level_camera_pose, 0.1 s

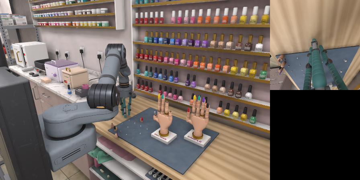R -76 595 1101, 1 100 0, 9 0 100, 31. Base. Camera 620, -1 36 93, 100 2 0
R481649525501600500509500600031 B500500500

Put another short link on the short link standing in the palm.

R481649525501600500509500600010
